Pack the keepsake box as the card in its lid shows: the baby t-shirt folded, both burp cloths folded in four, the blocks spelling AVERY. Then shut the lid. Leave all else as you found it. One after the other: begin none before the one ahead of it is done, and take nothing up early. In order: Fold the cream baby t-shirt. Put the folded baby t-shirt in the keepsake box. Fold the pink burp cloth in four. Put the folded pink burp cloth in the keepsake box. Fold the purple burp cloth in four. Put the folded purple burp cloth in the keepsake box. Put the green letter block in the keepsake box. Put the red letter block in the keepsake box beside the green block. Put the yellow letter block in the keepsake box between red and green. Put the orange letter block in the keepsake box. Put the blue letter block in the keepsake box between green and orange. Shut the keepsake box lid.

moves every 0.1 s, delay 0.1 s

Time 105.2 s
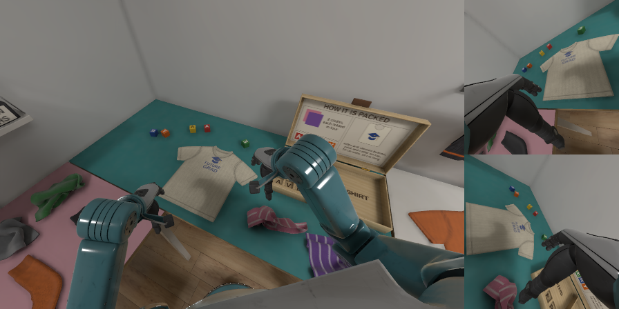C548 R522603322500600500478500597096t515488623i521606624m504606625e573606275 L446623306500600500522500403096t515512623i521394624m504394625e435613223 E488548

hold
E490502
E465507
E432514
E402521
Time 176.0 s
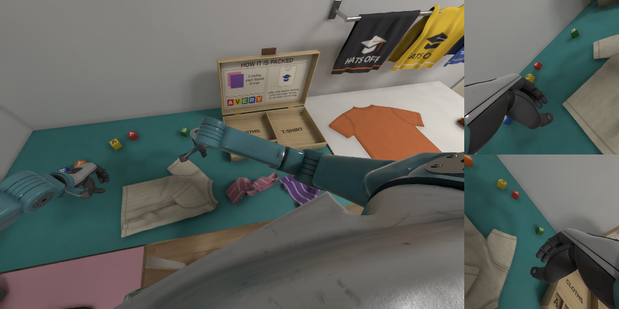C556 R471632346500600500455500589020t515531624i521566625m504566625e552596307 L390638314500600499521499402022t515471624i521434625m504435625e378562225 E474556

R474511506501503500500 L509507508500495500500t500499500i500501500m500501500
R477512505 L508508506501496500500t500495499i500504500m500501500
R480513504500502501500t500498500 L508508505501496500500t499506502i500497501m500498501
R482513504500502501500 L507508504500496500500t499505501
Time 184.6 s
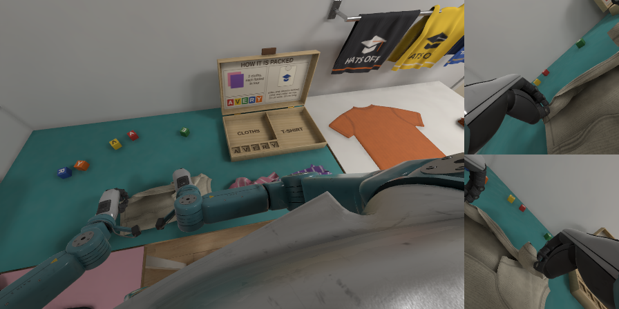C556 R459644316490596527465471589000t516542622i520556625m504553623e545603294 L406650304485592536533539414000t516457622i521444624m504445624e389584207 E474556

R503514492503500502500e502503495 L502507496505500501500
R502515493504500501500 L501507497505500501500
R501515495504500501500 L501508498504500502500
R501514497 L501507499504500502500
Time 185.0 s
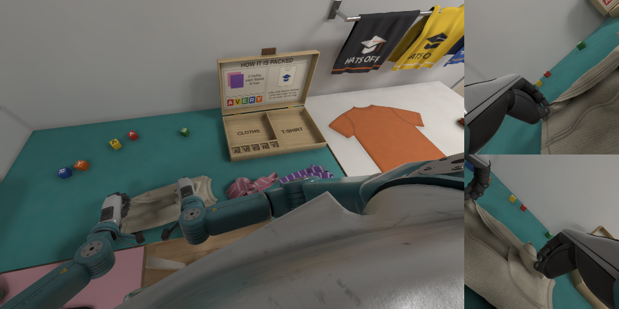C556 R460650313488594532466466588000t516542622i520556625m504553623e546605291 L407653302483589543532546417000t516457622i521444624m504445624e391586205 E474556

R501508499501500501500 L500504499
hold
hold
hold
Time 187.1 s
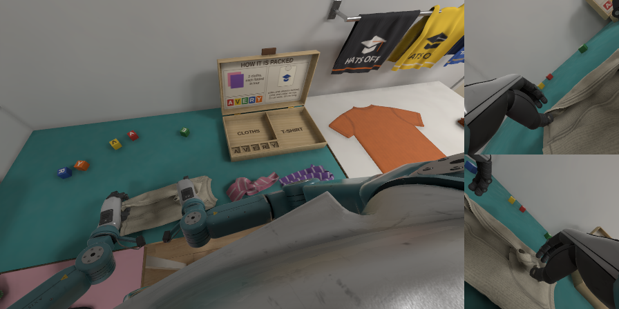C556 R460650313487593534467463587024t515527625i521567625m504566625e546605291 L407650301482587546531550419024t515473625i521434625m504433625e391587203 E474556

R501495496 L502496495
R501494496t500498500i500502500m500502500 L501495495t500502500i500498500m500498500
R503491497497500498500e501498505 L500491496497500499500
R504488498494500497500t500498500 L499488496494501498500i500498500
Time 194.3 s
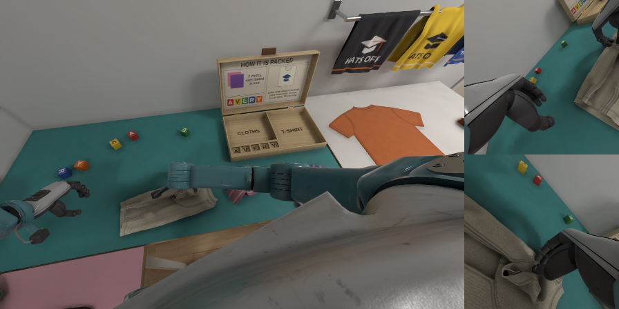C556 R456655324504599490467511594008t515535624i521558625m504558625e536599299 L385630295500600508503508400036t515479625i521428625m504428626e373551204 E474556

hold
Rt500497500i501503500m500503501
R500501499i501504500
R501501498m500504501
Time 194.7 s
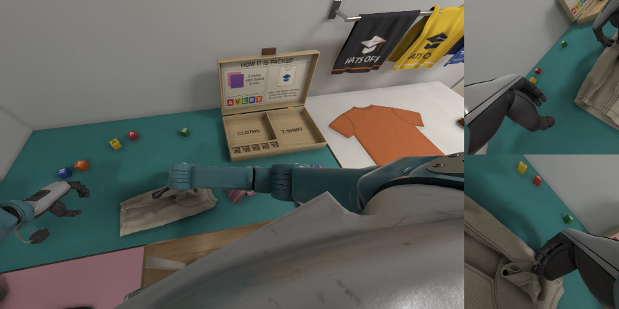C556 R457656324503599490467511594010t515534624i521559625m504559625e537599299 L385630295500600508503508400036t515479625i521428625m504428626e373551204 E474556

R501500497t501496500i500506500m501506500
R501500497
R501501497t500495500i499508500m501508500
R501501497t500497500
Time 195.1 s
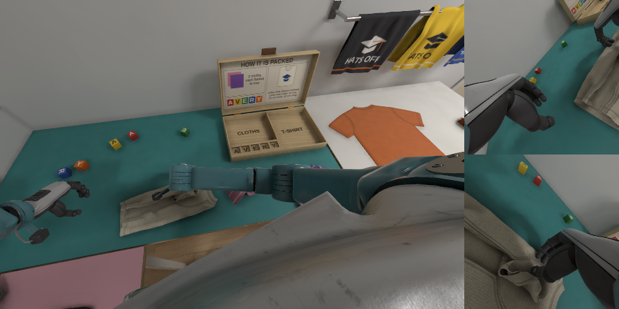C556 R457655322503599490467511594019t515531624i521565625m505564625e537599299 L385630295500600508503508400036t515479625i521428625m504428626e373551204 E474556

R501500497t500495500i500508500m500508500
R501501498501500500500i500506500
R501501498502500500500t500494500i500507500m499508500
R501501497i500506500
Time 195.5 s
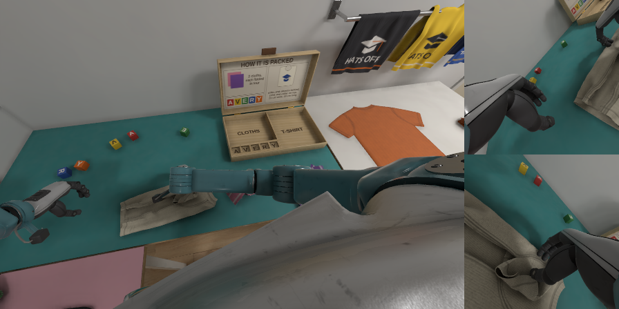C556 R457656321503600491467509594031t515526624i521572625m505572625e538600298 L385630295500600508503508400036t515479625i521428625m504428626e373551204 E474556

R501501497501500500500t500494500i500507500m499507500
R501501498t500495500i500506500m500507500
R501501498501500501500t500495500i500506500m500507501
R501500497t500495500i500506500m500506501
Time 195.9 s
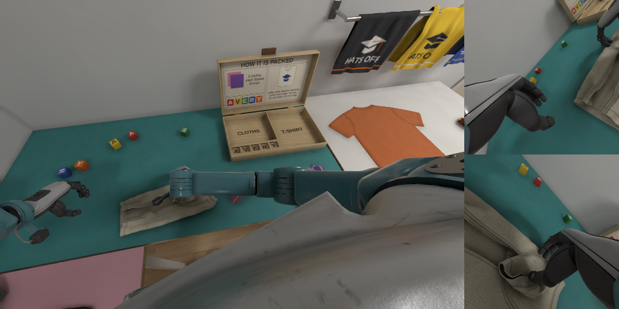C556 R458656320503600493467508594044t515520624i521579625m504579624e538600298 L385630295500600508503508400036t515479625i521428625m504428626e373551204 E474556

R501500497t500495500m500505501
R501501497501500500500t500495501i500505501m500505501
R501501497t500495500m500505500
R501501497t500496500i500504500m500505500
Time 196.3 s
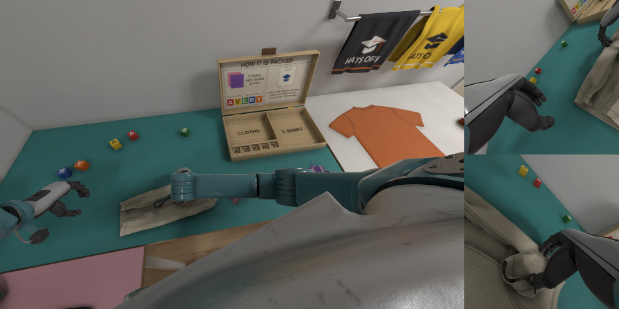C556 R458656319502600494467506594054t515515624i521585625m504584625e539601297 L385630295500600508503508400036t515479625i521428625m504428626e373551204 E474556

R501501497t500495500i500504500m500505500
R501501497500500500500t500495500m500505500
R501501497t500495500i500504500m500505500
R501501497t500496500i500503500m500505500
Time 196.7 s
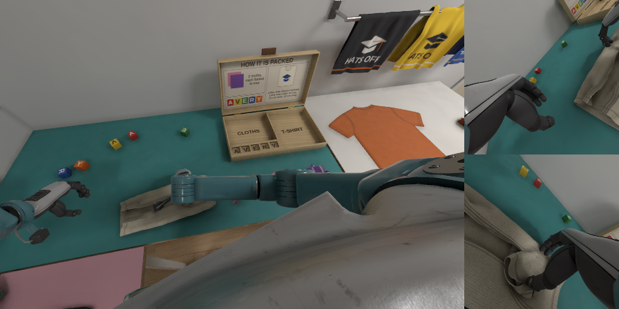C556 R459656318502600495467506594064t515510624i521589625m504589625e540601296 L385630295500600508503508400036t515479625i521428625m504428626e373551204 E474556

R501501498500500500500t500495500i500504500m500505500
R501501498m500504501
R501501497501500500500t500495500i500504500m500505501
R501501497m500505500
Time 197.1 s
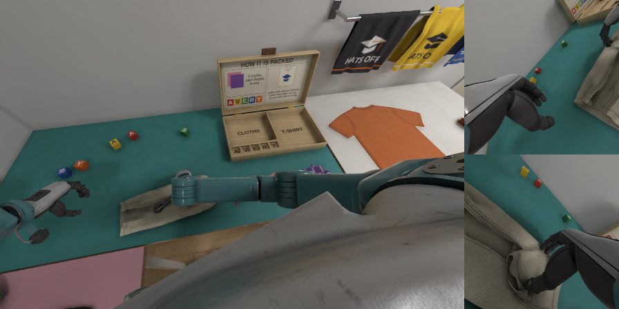C556 R459656316502600495467505594073t515505624i521593625m504593625e540602296 L385630295500600508503508400036t515479625i521428625m504428626e373551204 E474556

R501501497t500495500i500505499m501506500
R501501498t501495500
R501500498t501493500i500505500m501506500
R501501497t501494500
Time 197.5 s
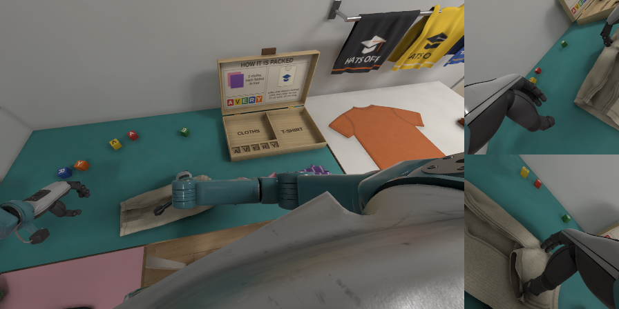C556 R459656315502600496467504594083t515500624i521598625m505598625e541602295 L385630295500600508503508400036t515479625i521428625m504428626e373551204 E474556

R501501497t500494500i500505500m500506500
R501501497i499504500m499505500
R501501497500500500500t500497500i499505499m499506500
R501501497t500497499i500504498m499506499
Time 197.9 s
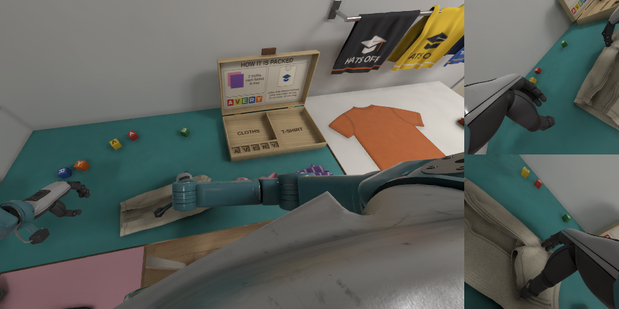C556 R460656314501600496467504594096t515493624i521604625m504604625e541602295 L385630295500600508503508400036t515479625i521428625m504428626e373551204 E474556

R501501498t500497499i500503498m500506499
R501501498
Rm500502500
R500500499i500502499
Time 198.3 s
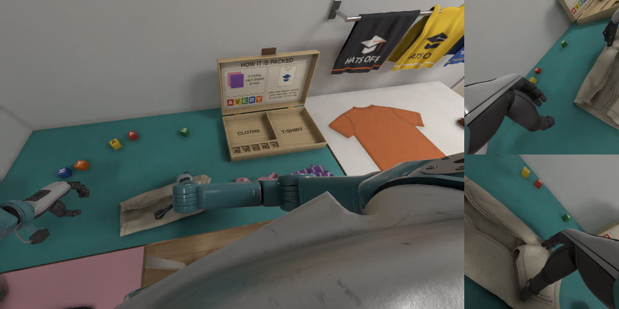C556 R460656313501600497467504594096t515490624i521605624m504609624e542603294 L385630295500600508503508400036t515479625i521428625m504428626e373551204 E474556

Rm500499500
Ri501502499m500498500
Rt500502501i501500501m500497501 Lt500496500i500502500m500503500
R500495500501500501500t500504501i500499500 L501501500500505500500m500501500
R500488500502501501500t500511503i500494502m500495501 L502501499499510500500t501490498i500505499m500503499
R502484501502501501500t500518503i500489503m500493501 L503501499499512500500t500499500i500501500m500501500
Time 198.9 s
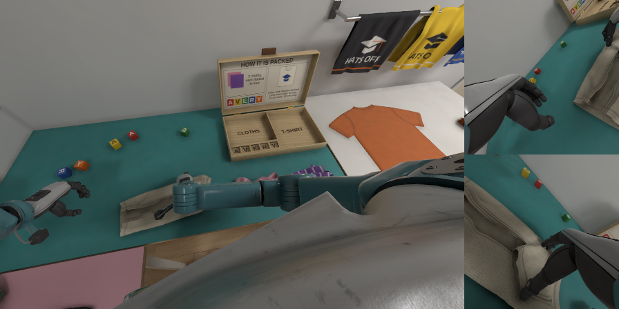C556 R460655313501600497467503594096t515492624i521604625m504606625e542603294 L385630295500600508500508400032t515476625i521429625m504430626e373551204 E474556

R504483502502500501500t500519503i500488503m500493501 L503502500499512500500t501493498i500504499m500503499
R507483504502498501500t500514501i500491502 L504503500499513500500t500503500i500500501m500501500
R510483506501496500500t500487497i500506498m500500499 L504503499498515501500t500497500i500502500m500501500
R508489505500496500500t500489497i500503498m500496499 L503502499499511501500t499504501i500499500
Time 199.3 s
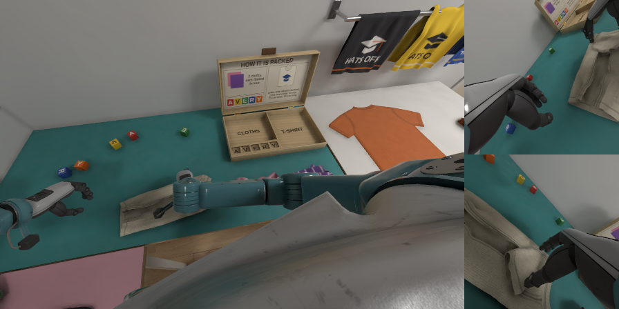C556 R462648314499600500467500594070t515511627i521592628m504599626e544603295 L387631295501600507482507402023t516471623i521433625m504432625e373548207 E474556

Rt500495497i500498497m500491499
Rt500505499i500493499m500489500 Li500499500
R500500500t500503499i500492499m500490500 Lt500501500
Rt500506500i500497500m500497500
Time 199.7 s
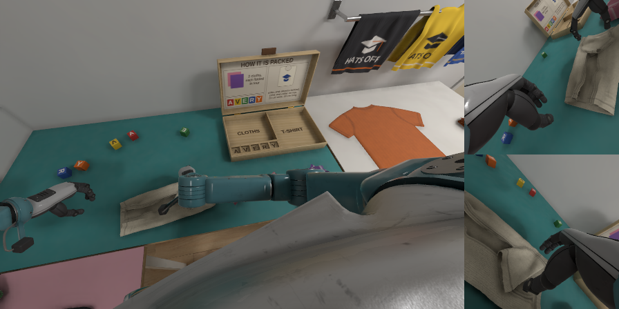C556 R464645315499600500463500593072t515504625i521591625m504592625e547602297 L387632295501600506472506404027t515474624i521432625m504432625e373548208 E474556

Rt500514499i500492500m500495499
Rt500501500i500498500m500498500
R503497502500499500500t500503500i500496500m500497500 L501501500500503500500t500499500
R510490506500497500500t500495500i500502500m500500501 L504503500499509501500t501494499i500503499m500502499
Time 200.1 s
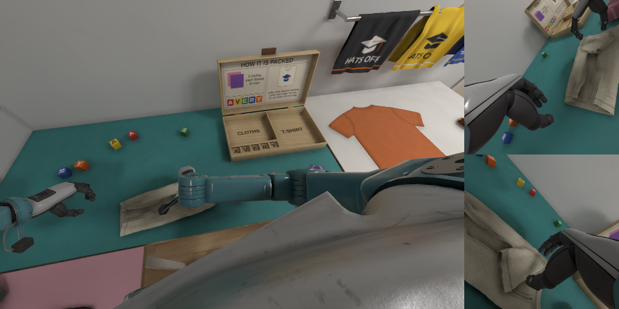C556 R464645315499600500463500593056t515513624i521584625m504585625e547602297 L387632295501600506472506404027t515474624i521432625m504432625e372548208 E474556

R515484509500495500500 L507505500498514501500t500499500i500501500m500501500
R517483510500494500500m500501500 L509506499498516501500t500501500
R517483510500494499500 L508505499498517500500
R517483510500494499500t500499500 L508505499498517500500
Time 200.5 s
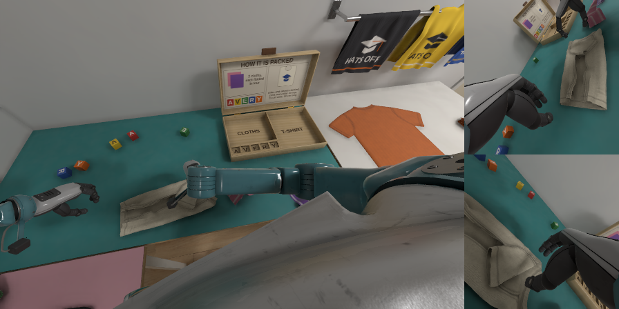C556 R470639318499600500457499590061t515509624i521585625m504585626e554600301 L390633294501600503456503410024t515472624i521433625m504433625e373550211 E474556

R517483510500495500500 L508505500499516501500
R517484511500495500500 L508505500499516501500
R517486511500495499500t500506500i500495500m500495500 L509506499498515501500
R517488511500495500500e521487512 L508506500499514501500
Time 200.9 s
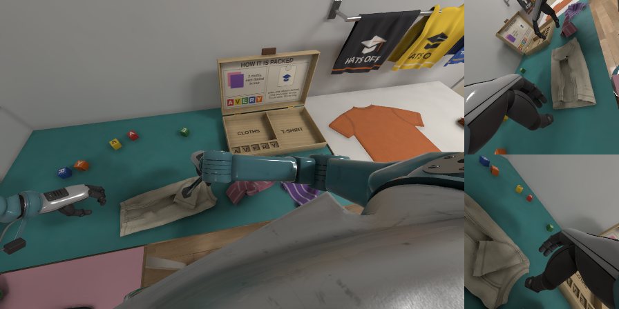C556 R477632323500600500450500587062t515508624i521585625m504586625e562597306 L393636294501600501435501424026t515473624i521433625m504433625e374554215 E474556

R518490511500495500500i500495500m500495500 L509507500500513500500
R519491512500495500500t500501500i500499500m500499500 L509507500500512500500
R519491512500495500500t500505500i500497500m500498500 L509507500500511500500
R519492511500496500500t500501500i500498500 L509507500500512500500e503503512
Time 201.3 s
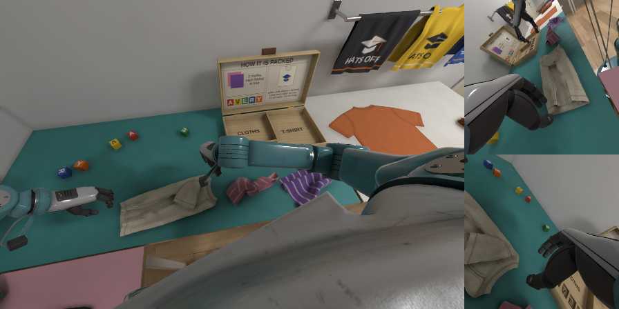C556 R485627328500600500444500583052t515514624i521580625m504581625e571591310 L397638294500600500421500438026t515474624i521433625m504433625e375557219 E474556

R519492512500496500500t500503500i500497500 L509507500500512500500
R518492512500495500500t500510499i500493499m500495499 L509506501500512500500
R518492512500495500500t500502500i500498500m500499500 L509507500500512500500
R517493510500496500500t500498500i500501500m500499500 L509508500500512500500
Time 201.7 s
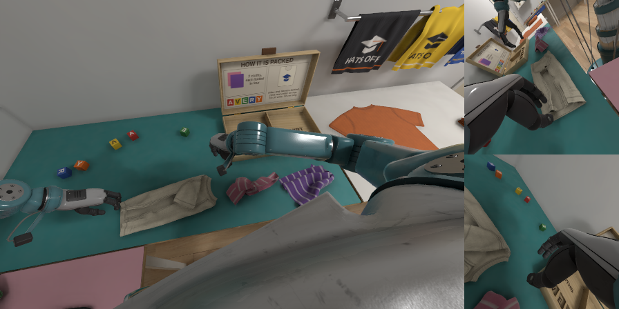C556 R493623333500600500438499578045t515518624i521577625m504579625e581585312 L401641294500600500412500453026t515474624i521433625m504433625e377559224 E474556

R516495509500497500500 L508508500500509500500
R513496507 L506509501500505500500
R510496506 L505509500
R508498504 L504510500
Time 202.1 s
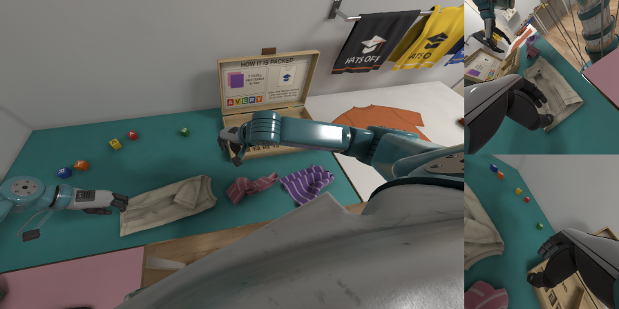C556 R499621337500600500434499576046t515516624i521577625m504577625e589580312 L404645294500600500406500466026t515474624i521433625m504433625e379562228 E474556

R507498503 L503511501
R507498503 L503510501
R506498503 L503508501
hold
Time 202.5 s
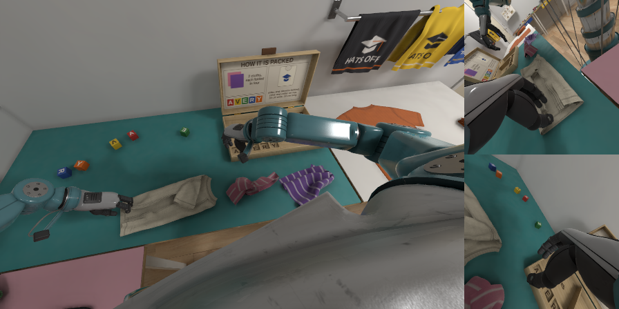C556 R503620338500600500435499576047t515516624i521578625m504577625e592578312 L406649294500600500406500466026t515474624i521433625m504433625e381564229 E474556

R501500501 L500501500
hold
hold
L500501500
L501503500
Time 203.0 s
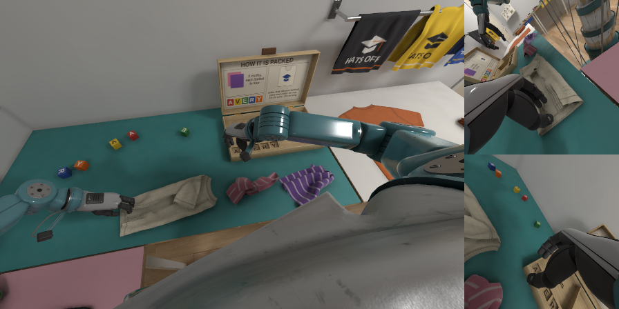C556 R504620339500600500435499576047t515516624i521578625m504577625e593577312 L406650294500600500406500466026t515474624i521433625m504433625e381565229 E474556

L502505500
L502505501
L502505501
L502506500
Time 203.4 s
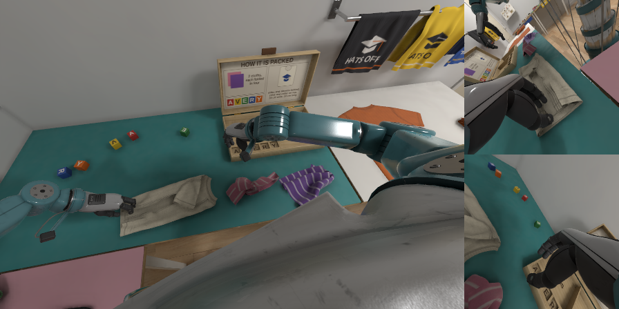C556 R504620339500600500435499576047t515516624i521578625m504577625e593577312 L407652295500600500406500466026t515474624i521433625m504433625e382566230 E474556

L501506500
L500506500
L499505500
L500505500
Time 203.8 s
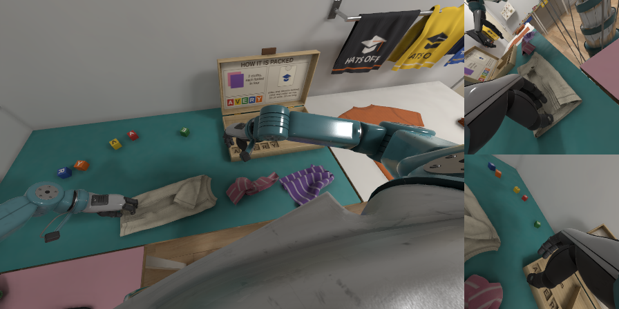C556 R504620339500600500435499576047t515516624i521578625m504577625e593577312 L407655295500600500406500466026t515474624i521433625m504433625e383568231 E474556

L501506500
L500506500
L500506499
L500499499m500498501
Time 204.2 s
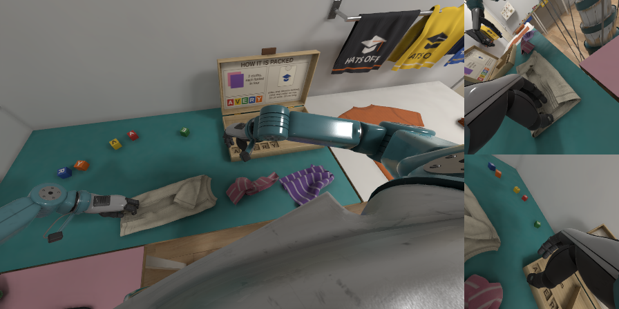C556 R504620339500600500435499576047t515516624i521578625m504577625e593577312 L407656295500600501406501466025t515474624i521433625m504434624e383569231 E474556

L499499499
hold
Lm500498501
hold
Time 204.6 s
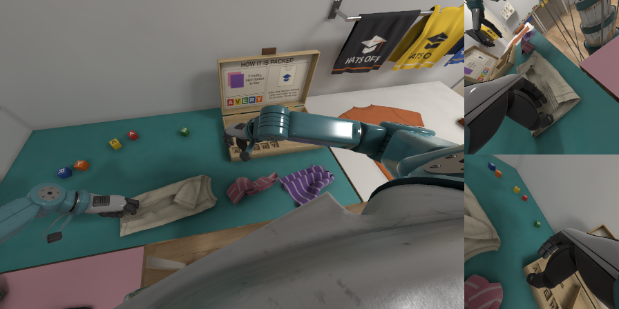C556 R504620339500600500435499576047t515516624i521578625m504577625e593577312 L407656295500600501406501466026t515474624i521433625m504433625e383569231 E474556

hold
hold
L500502500
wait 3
L500502500
Lt500498500i500501500m500500501
L502502500t501491498i500505499m500502499
L503502501t501484496i500509498m500504499
L503502501t501483495i499511497m500505498
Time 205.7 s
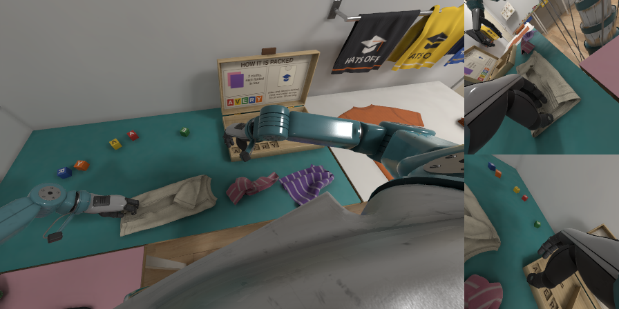C556 R504620339500600500435499576047t515516624i521578625m504577625e593577312 L408656295500600501406501466023t515472624i521434625m504434625e383569231 E474556

L503502501
L503502501t501493498i500505499m500503500
L503501501i500503499m500503500
L503501500m500502501
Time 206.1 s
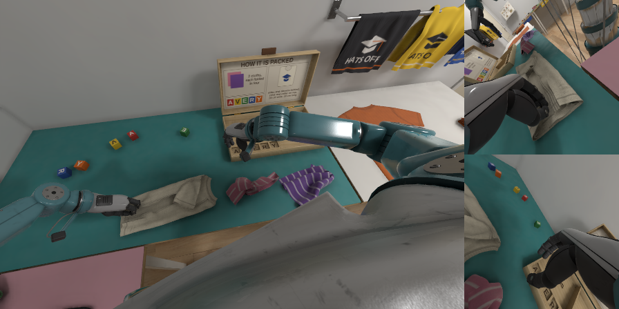C556 R504620339500600500435499576047t515516624i521578625m504577625e593577312 L409657295500600501406500466000t516456620i520444622m504440622e384569232 E474556

L502502500t500496499i500504499m500502501
L502502501
Lt500495499i500505499m500501501
Lt501495499i500505499m500501501
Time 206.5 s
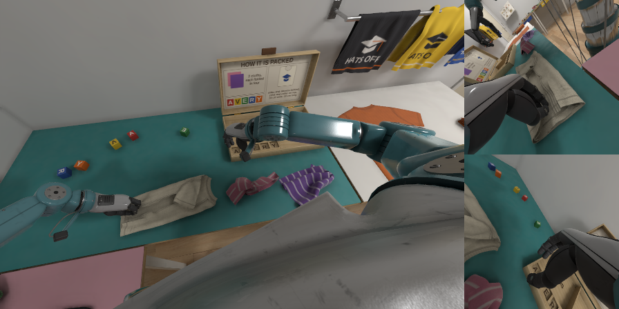C556 R504620339500600500435499576047t515516624i521578625m504577625e593577312 L410657296500600501406500466000t516455620i521445623m504444622e384570232 E474556

L500502500i500505499
Lt501494498i499506498m500501501
Lt501493498i499507498m500501501
hold
Lm500501501
Lt501492497i500507497m500501500
Li500508497m500501500
L499502499t501493498i500506498
L499501499t500500501i500502500m500497502
L499499499t500508502i500496501m500494502
